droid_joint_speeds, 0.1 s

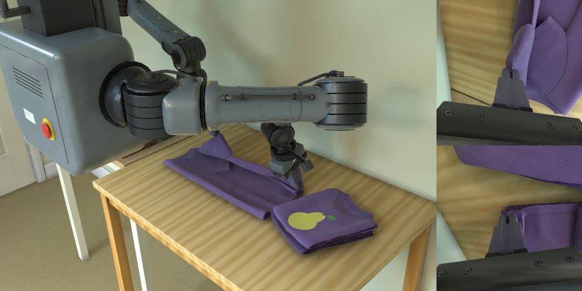R joints 89 46 -113 113 -58 -30 62, 489 -219 37, 38 0 -93, -93 0 -38, 4. L joints 107 21 -120 116 -62 -16 -89, 467 94 101, 34 0 -94, -94 0 -34, 2. Torso joints 526. Base. Camera -406 -935 777, 57 67 -47, 74 -67 -5

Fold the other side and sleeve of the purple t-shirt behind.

[0.00, 0.00, 0.05, -0.13, 0.00, 0.20, -0.08, 1.00, 0.02, 0.04, 0.08, -0.46, 0.05, 0.50, -0.43, 0.94, 0.000, 0.000, 0.000, 0.00]
